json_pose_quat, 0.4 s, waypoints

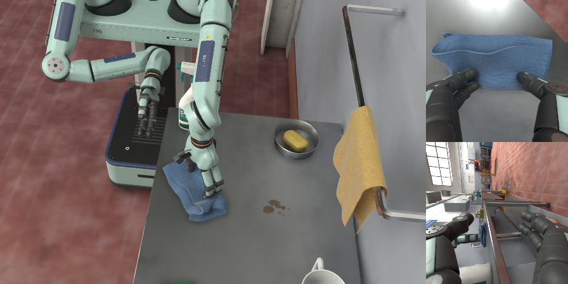R 536 56 876, 98 -1 -21, -21 0 -98, 96, tips 0 -60 177, 15 59 178, -15 59 178. L 774 275 918, 0 1 -100, -78 -63 -1, 80, tips 0 52 176, 15 -50 178, -15 -50 178. Camera 1562 323 2033, -64 -2 -77, -8 100 5
{"right": {"position": [0.536, 0.056, 0.876], "rotation": [0.443, -0.547, 0.551, -0.448], "gripper": 0.096, "thumb": [0.000, -0.060, 0.177], "index": [0.015, 0.059, 0.178], "middle": [-0.015, 0.059, 0.178]}, "left": {"position": [0.774, 0.275, 0.918], "rotation": [0.006, -0.902, 0.431, 0.001], "gripper": 0.080, "thumb": [0.000, 0.052, 0.176], "index": [0.015, -0.050, 0.178], "middle": [-0.015, -0.050, 0.178]}}

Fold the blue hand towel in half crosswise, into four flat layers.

{"right": {"position": [0.536, 0.056, 0.875], "gripper": 0.097, "thumb": [0.000, -0.061, 0.177], "index": [0.015, 0.058, 0.178]}, "left": {"position": [0.773, 0.245, 0.915], "rotation": [0.005, -0.903, 0.430, 0.002], "gripper": 0.079, "thumb": [0.000, 0.052, 0.177], "middle": [-0.015, -0.051, 0.178]}}
